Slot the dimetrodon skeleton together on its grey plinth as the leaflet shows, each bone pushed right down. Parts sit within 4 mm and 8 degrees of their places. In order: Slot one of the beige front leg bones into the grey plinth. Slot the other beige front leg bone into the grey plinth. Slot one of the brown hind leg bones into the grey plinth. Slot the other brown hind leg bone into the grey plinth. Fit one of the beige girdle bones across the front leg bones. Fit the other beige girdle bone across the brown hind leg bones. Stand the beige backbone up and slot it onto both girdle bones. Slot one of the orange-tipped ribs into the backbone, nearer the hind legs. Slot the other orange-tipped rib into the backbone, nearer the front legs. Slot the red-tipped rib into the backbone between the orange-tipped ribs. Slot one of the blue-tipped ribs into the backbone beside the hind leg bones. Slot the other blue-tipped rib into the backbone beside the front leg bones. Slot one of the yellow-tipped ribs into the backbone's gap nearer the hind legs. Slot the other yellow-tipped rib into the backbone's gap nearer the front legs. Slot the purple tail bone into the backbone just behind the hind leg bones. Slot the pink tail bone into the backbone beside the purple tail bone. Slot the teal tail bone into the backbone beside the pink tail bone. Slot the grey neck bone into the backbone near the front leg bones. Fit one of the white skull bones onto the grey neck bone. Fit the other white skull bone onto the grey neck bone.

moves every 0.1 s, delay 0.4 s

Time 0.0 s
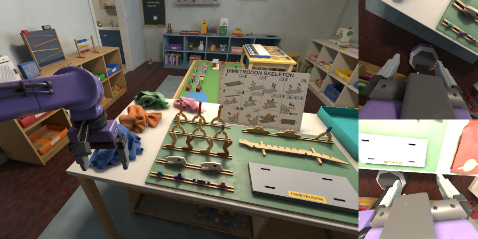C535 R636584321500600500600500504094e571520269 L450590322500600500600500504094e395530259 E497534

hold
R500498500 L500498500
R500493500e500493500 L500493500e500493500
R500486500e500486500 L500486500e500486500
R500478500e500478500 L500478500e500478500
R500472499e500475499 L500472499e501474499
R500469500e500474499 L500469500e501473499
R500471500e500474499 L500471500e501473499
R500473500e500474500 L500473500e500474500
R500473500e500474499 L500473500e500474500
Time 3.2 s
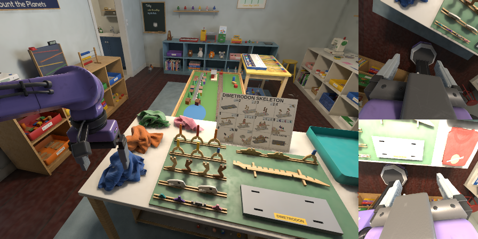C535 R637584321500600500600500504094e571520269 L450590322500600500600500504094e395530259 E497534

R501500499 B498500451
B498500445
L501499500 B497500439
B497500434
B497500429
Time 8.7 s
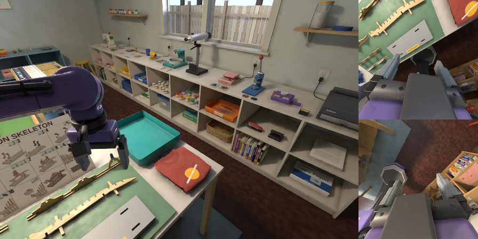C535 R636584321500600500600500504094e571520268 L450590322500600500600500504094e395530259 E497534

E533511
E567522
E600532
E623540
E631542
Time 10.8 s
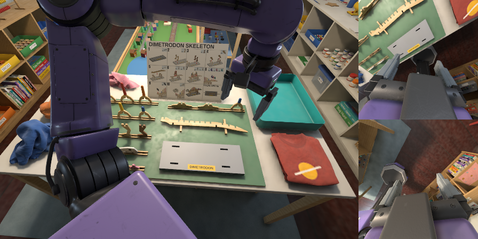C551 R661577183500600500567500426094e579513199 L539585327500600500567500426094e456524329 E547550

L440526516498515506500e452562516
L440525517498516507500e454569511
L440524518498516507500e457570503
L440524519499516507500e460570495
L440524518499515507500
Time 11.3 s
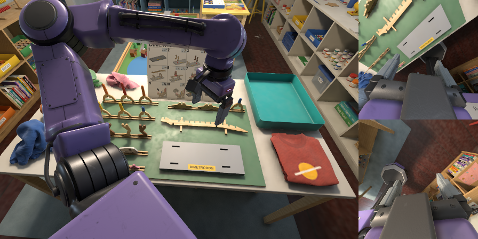C551 R661577183500600500567500426094e579513199 L517597333495600498555501417094e438537334 E547550

L440525518499515507500
L441526519498515507460e469555473
L442527519498516507460e468539467
L440527519499515507460e467524461
L440528519499515507481e470517460
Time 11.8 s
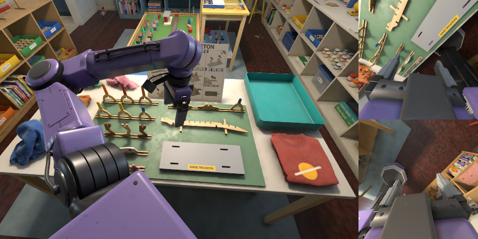C551 R661577183500600500567500426094e579513199 L491607341487599498534502406094e418569335 E547550

L441530519499515507500e475517460
L443533518499515507500e480522460
L446536518499514507500e486529461
L449539516499511506500e492536461
L453542515499508504500e499541462
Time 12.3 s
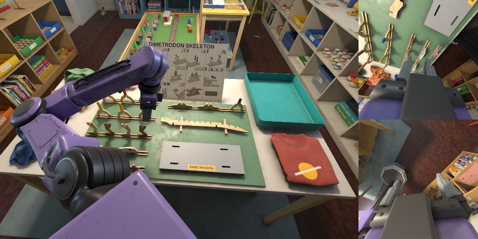C551 R661577183500600500567500426094e579513199 L466619349478598499511501401035e404587320 E547550

L463543511e504541466
L475542507e508536472
L487534504e508526481
L494524502501501501500e506517488
L498513501
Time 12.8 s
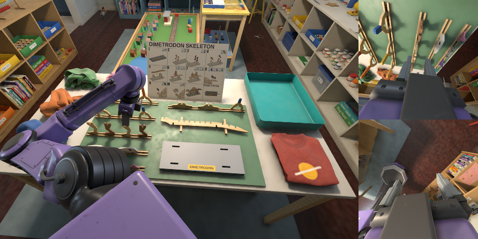C551 R661577183500600500567500426094e579513199 L443636357471596501494500400035e398601303 E547550

hold
hold
hold
L501499501
L502499501500500500465e498493504
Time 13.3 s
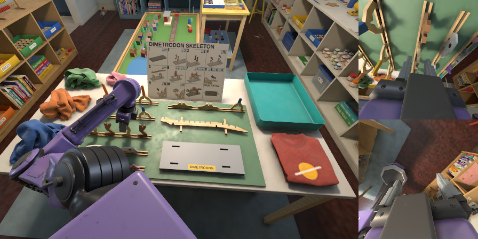C551 R661577183500600500567500426094e579513199 L439648358471596502493500400035e401612295 E547550

L502499501
hold
hold
L500498500
L500492500e494488505
L501484499e489475509
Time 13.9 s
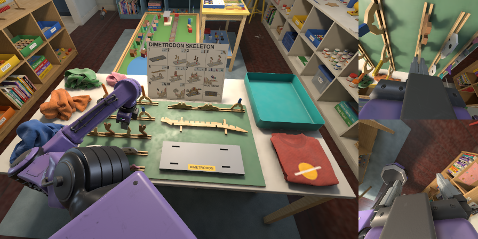C551 R661577183500600500567500426094e579513199 L439648359470595502493500400005e400611296 E547550

L508471495e485456516
L518462489e485445520
L533461481e492445527
L544466474
L552475470
L555482468
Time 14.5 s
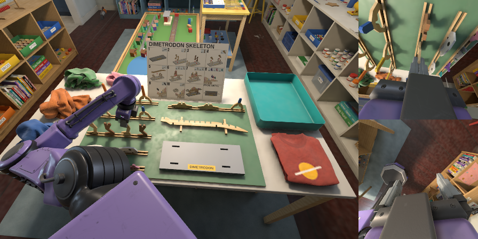C551 R661577183500600500567500426094e579513199 L440642358470595503493501400005e397603298 E547550

L556489466
L556494465
L556500465
L556505464
L554512463
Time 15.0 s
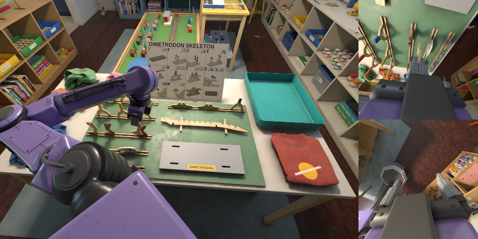C551 R661577183500600500567500426094e579513199 L458629348470595503492501400005e398583312 E547550

L550518463
L541525468
L530529475
L517526485
L507520494
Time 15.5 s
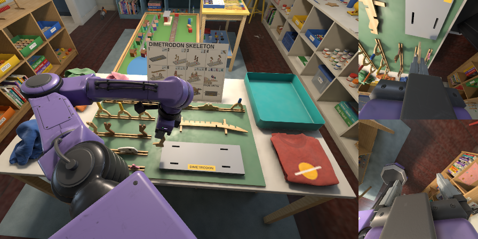C551 R661577183500600500567500426094e579513199 L482629332470595503493500400005e415575333 E547550

L501512499
hold
hold
hold
L500502500
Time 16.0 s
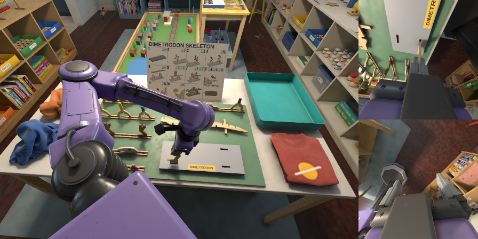C551 R661577183500600500567500426094e579513199 L494640322470595502493500400005e431574342 E547550

L500505500
L500507500
L500508500
L500508500
L500510500
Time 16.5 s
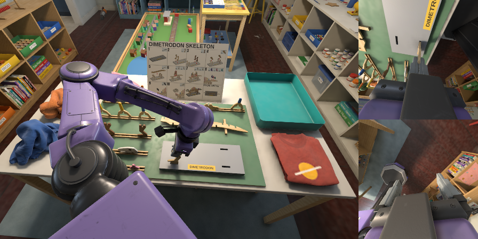C551 R661577183500600500567500426094e579513199 L494641322470596502493500400005e431574342 E547550

L500512501
L500508501
hold
hold
hold
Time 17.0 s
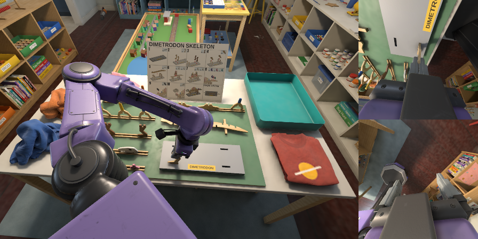C551 R661577183500600500567500426094e579513200 L494645322470595502493500400005e432575343 E547550

hold
L500503500500500500530
hold
L500502500
hold
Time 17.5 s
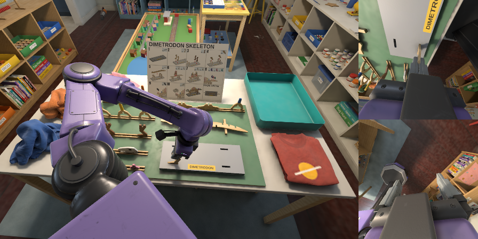C551 R661577183500600500567500426094e579513200 L494646322470595503493500400005e432575343 E547550

L500498500
L500491500
L499482502
L493470509
L485462517
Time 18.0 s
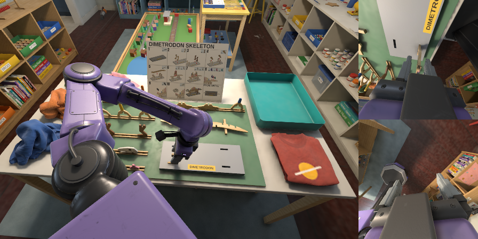C551 R661577183500600500567500426094e579513199 L494647322470595503493500400035e432575343 E547550

L471464527500500499500
L459471534500500498500
L449481537500500496500
L444488536499501495500
L440493533499501494500
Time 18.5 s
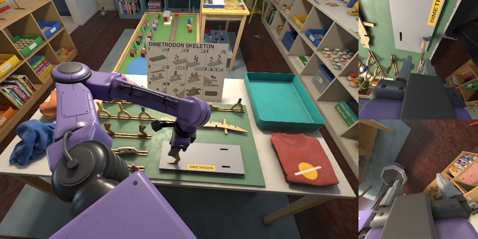C551 R661577183500600500567500426094e579513199 L491636326471596503493500400035e427573341 E547550

L439496530500500494500
L437498528500500494500
L436501526500500494500
L435503523500500494500
L435505521500500494500e491522450
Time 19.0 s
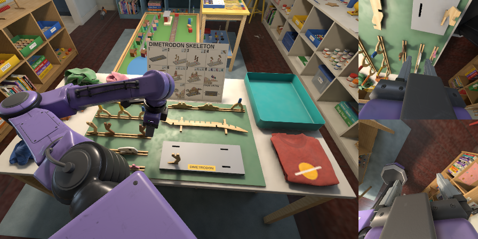C551 R661577183500600500567500426094e579513199 L469629341479598501492500400035e402581319 E547550

L434507520500500495500e494515457
L433508519500500495500e496509464
L433510517500500494500e499510470
L434513515500500494500
L435519513500500495500e503512482
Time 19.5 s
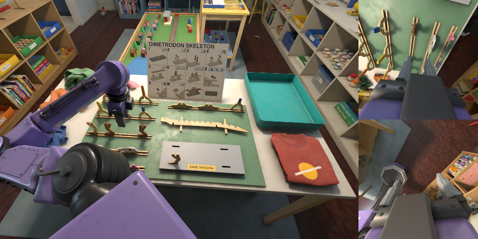C551 R661577183500600500567500426094e579513199 L442629352490599501492500400035e392594293 E547550

L438524512500500496500e505515489
L450531510e506516493
L464536506e506515495
L481532503e503508496
L491524501e501502496
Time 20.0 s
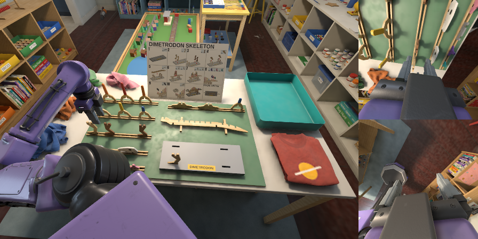C551 R661577183500600500567500426094e579513199 L413635359499600500492500400035e392599281 E547550

L497513501
L499506500
hold
hold
hold
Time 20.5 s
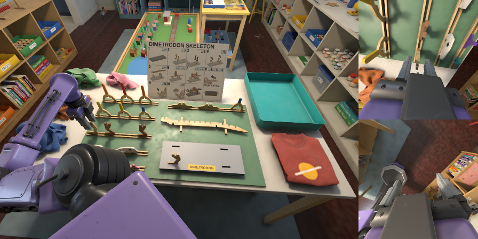C551 R661577183500600500567500426094e579513199 L401648361500600500492500400035e394603279 E547550

L500500500500500500465
hold
hold
hold
L500498500
L500492500
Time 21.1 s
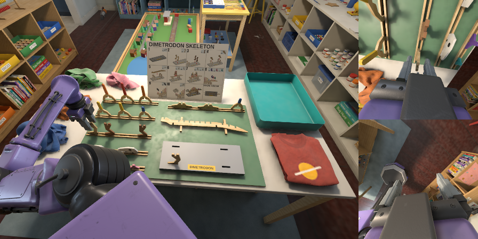C551 R661577183500600500567500426094e579513199 L401649361500600500492500400018e394604278 E547550

L501484499
L508473494
L517466488e492480494
L531465482e492477491
L543469478e493478492
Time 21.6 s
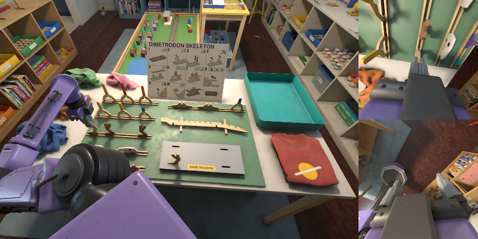C551 R661577183500600500567500426094e579513199 L401647361500600500492500400005e393603278 E547550

L553476478e494478496
L559483480e495479504
L562488483e496481512
L563491485
L564493487
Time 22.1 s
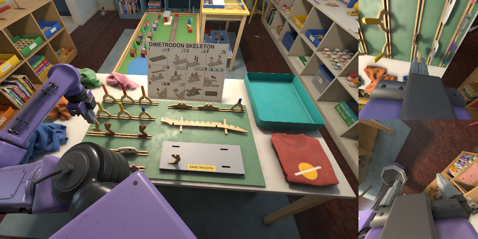C551 R661577183500600500567500426094e579513199 L413634355499600501492501400005e390595276 E547550

L565495489
L565497491
L566499493
L566500494
L566502495
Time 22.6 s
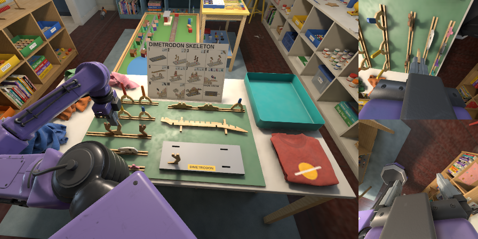C551 R661577183500600500567500426094e579513199 L439629348499600500492500400005e389586281 E547550

L566504495
L565507495
L564512495
L561517495
L550524494
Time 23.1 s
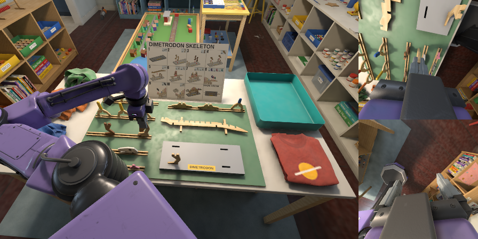C551 R661577183500600500567500426094e579513199 L468628345499600500492500400005e393579303 E547550

L536529495
L520527497
L508520499
L502512500
L500505500
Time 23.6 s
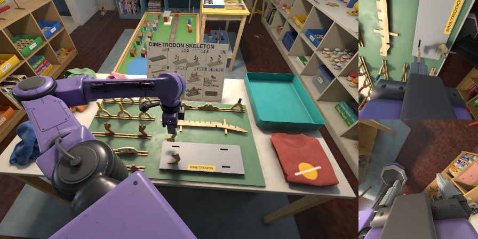C551 R661577183500600500567500426094e579513199 L493636342499600500492500400005e409576328 E547550

hold
hold
L500502500
L499505500
L499507500
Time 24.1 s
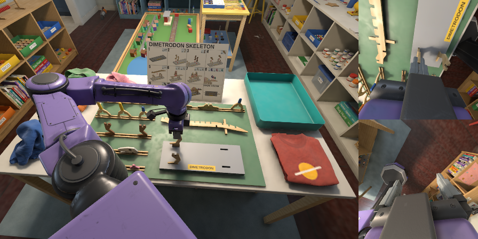C551 R661577183500600500567500426094e579513199 L496642342500600500492500400005e414576332 E547550

L500508500
L500508500
L500509500
L500508500
L500507500
hold
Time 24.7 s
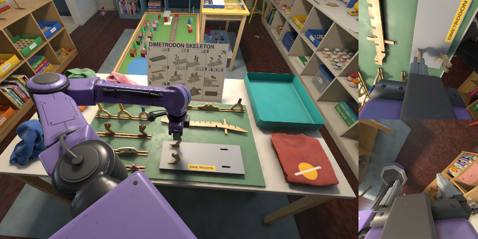C551 R661577183500600500567500426094e579513199 L496645342500600500492500400005e414576332 E547550

hold
L500502500500499500500
hold
hold
L500502500500500500530
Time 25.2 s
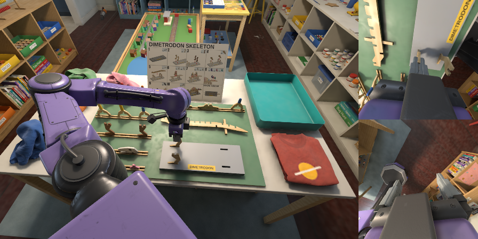C551 R661577183500600500567500426094e579513200 L496647342500600500492500400005e415576333 E547550

hold
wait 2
L500498500
L500492500
L499484500
L491474504
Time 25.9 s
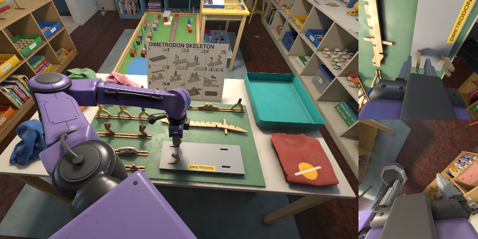C551 R661577183500600500567500426094e579513199 L496648342500600500493500400035e415576333 E547550

L480467508
L465468515
L453475519
L445487523
L442498524
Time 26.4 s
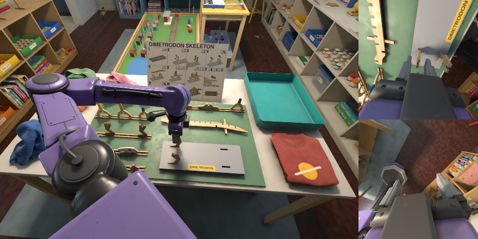C551 R661577183500600500567500426094e579513199 L496643342500600500493500400035e413576331 E547550

L442511523
L446521521
L458530516
L472534510
L485530505
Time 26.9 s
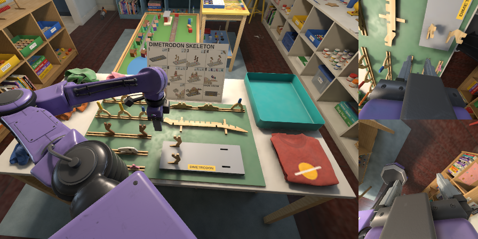C551 R661577183500600500567500426094e579513199 L477634351500600500493500400035e400578316 E547550

L494522502
L498512501
hold
hold
hold
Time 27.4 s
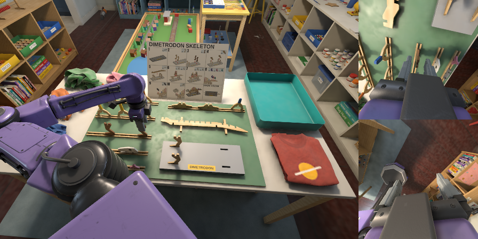C551 R661577183500600500567500426094e579513199 L460644357500600500493500400035e394581306 E547550

L500500500500500500465
hold
hold
hold
L500498500
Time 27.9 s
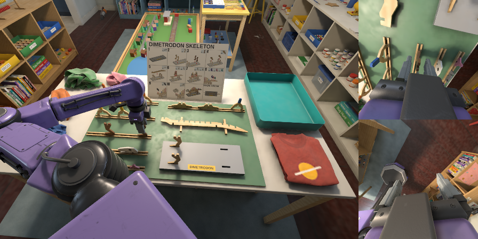C551 R661577183500600500567500426094e579513199 L459649357500600500493500400035e394581306 E547550

L500492500
L501485499
L507474494
L515467488
L528468479
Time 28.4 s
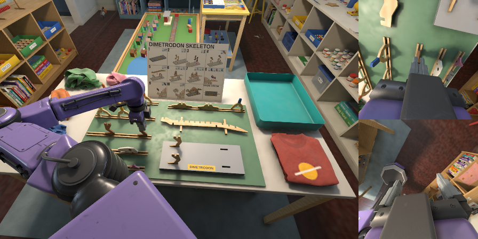C551 R661577183500600500567500426094e579513199 L459648357500600500493500400005e394581306 E547550

L540475472
L549483468
L553489468
L555493468
L557495469
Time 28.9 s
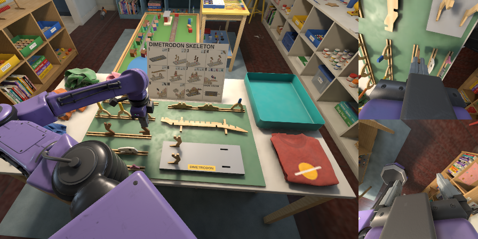C551 R661577183500600500567500426094e579513199 L466637353500600501493501400005e394579306 E547550

L558496471
L559497472
L560498474
L560498475
L561498476
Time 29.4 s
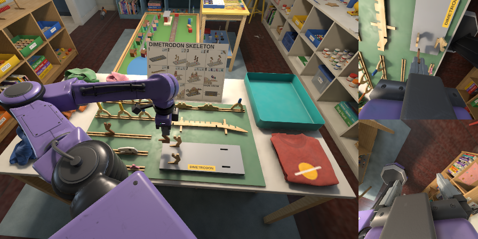C551 R661577183500600500567500426094e579513199 L489632339499600500493500400005e405576323 E547550

L561499477
L562500479
L562502481e570494515
L562505483e568499509
L558510485e564504503
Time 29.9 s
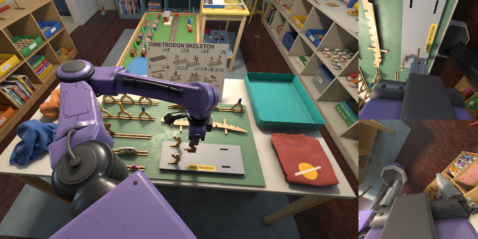C551 R661577183500600500567500426094e579513199 L515631327499600500493500400005e430573342 E547550

L547518489
L533525494
L518525498
L507520501
L502512502
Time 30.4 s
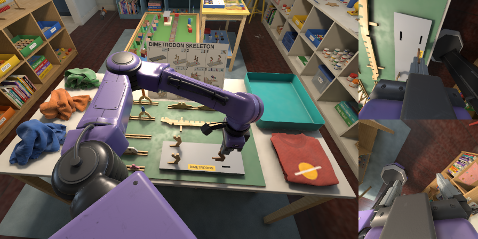C551 R661577183500600500567500426094e579513199 L541634319498600500493500400005e461571349 E547550

hold
hold
hold
L499503500
L498505499500501500500
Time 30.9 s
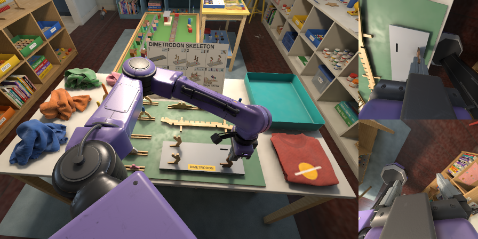C551 R661577183500600500567500426094e579513199 L547642318500600500493500400005e470574348 E547550

L498507499
L499508500
L500509500
L500509500
L500508500
L500507500e502506499
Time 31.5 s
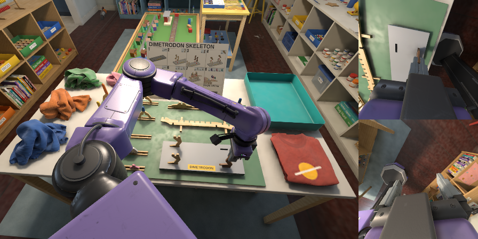C551 R661577183500600500567500426094e579513199 L547644318500600500492500400005e470575348 E547550

Le499506500
hold
L500503500500500500500
hold
hold
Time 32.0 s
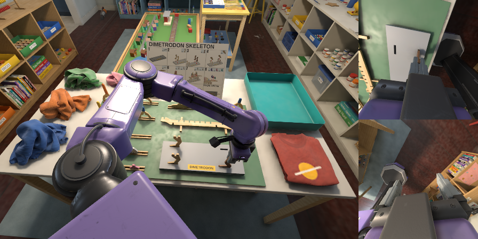C551 R661577183500600500567500426094e579513199 L547647318500600500492500400005e470577348 E547550

L500503500500500500530
hold
hold
hold
L499498500
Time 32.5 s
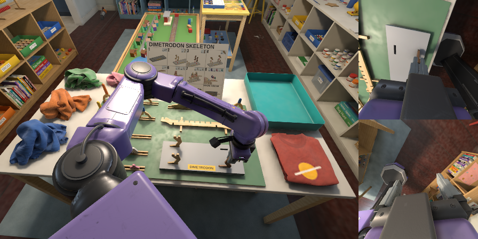C551 R661577183500600500567500426094e579513200 L547647318500600501492501400005e471578348 E547550

L499492500
L498484501
L491475504
L480470508
L465471515e458489502
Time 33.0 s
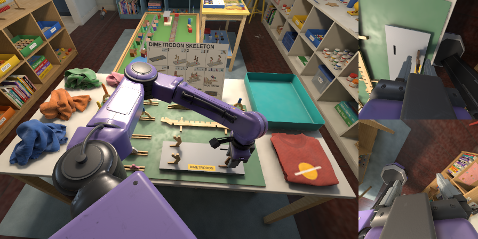C551 R661577183500600500567500426094e579513199 L547648318499600501492501400035e471578348 E547550

L452476519e445494499
L443482522e436497494
L439487523e431500489
L438491523e430502481
L438492523
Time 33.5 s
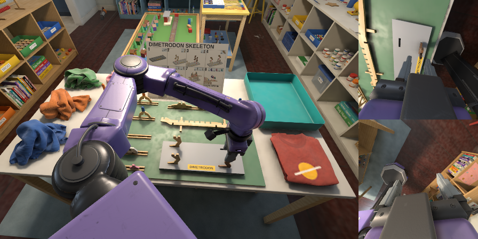C551 R661577183500600500567500426094e579513199 L541638320500600501492501400035e463573349 E547550

L438495522
L438496522
L437497522
L436498521
L436499521
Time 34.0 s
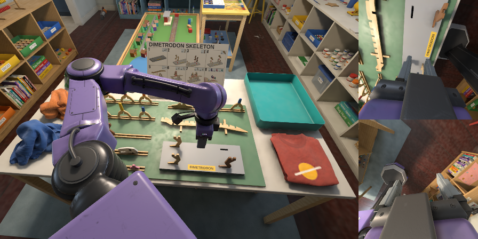C551 R661577183500600500567500426094e579513199 L516632330500600501492501400035e433573343 E547550

L436500520e456508446
L436501520e462506445
L436502520
L436502520
L436503520
